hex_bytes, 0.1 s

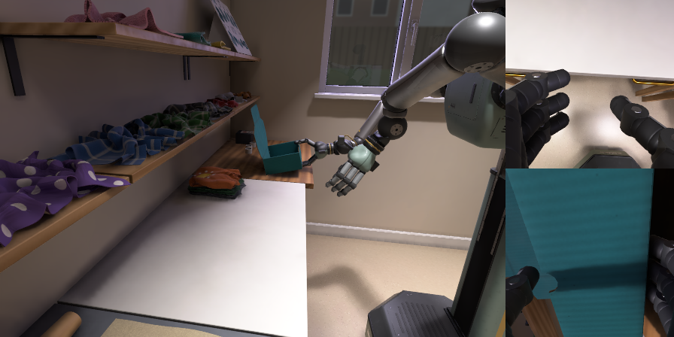R 251 420 1507, -97 19 11, 19 98 -8, 96, tips 0 -58 145, 23 56 147, 0 56 147, -23 56 147. L 265 338 863, -58 81 11, 17 -1 98, 38, tips 0 29 145, 23 -26 147, 0 -27 147, -23 -27 147. Base. Camera 1268, 1 32 95, 100 -2 0

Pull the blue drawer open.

7FD7FF7F38008008003AB800800800800800800800800800800800800800800800800800800B34800800800800800800800800800800800800800800800
